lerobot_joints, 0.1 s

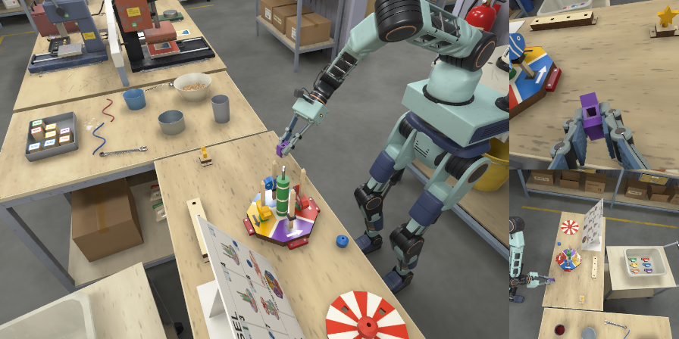R joints -12 62 -49 127 -51 -78 -145, 541 -126 63, 73 24 -64, 32 -95 0, 18. Torso joints 429. Base. Camera 921 620 743, -25 -69 -68, -93 37 -3
{"j1.pos": -11.6, "j2.pos": 62.0, "j3.pos": -48.8, "j4.pos": 126.6, "j5.pos": -50.5, "j6.pos": -77.9, "j7.pos": -144.6, "grip.pos": 13, "t1.pos": 428.7, "forward.pos": 0.0, "left.pos": 0.0, "turn_left.pos": 0.0}

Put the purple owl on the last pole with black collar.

{"j1.pos": -18.7, "j2.pos": 54.0, "j3.pos": -51.6, "j4.pos": 132.1, "j5.pos": -51.0, "j6.pos": -72.8, "j7.pos": -141.7, "grip.pos": 5, "t1.pos": 428.7, "forward.pos": 0.1, "left.pos": -0.2, "turn_left.pos": 0.0}
